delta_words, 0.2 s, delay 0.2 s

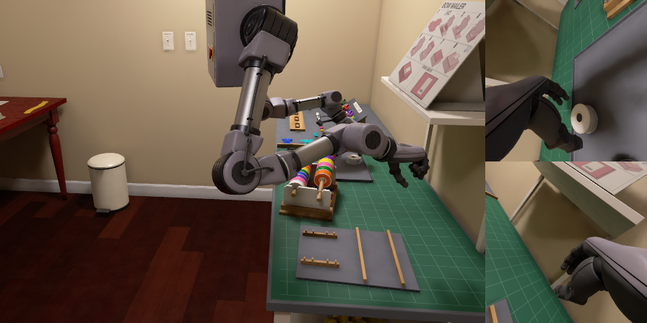R 449 453 997, 42 91 7, 82 -41 40, 30, tips 15 24 124, 22 69 125, 5 69 126, -11 40 66, -27 38 59. L 471 606 1634, 34 92 20, -50 0 87, 73, tips 15 -3 124, 25 -91 125, 5 -91 126, -11 -40 66, -27 -38 59. Base. Camera 670, 0 38 93, 100 0 0

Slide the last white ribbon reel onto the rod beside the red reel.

R right 0t500500501i500500500r500500499l500500500 L right 1 down 24 tipaway 0 close 5t500497500i500504500m500503500r500500500l500500499 B500500500
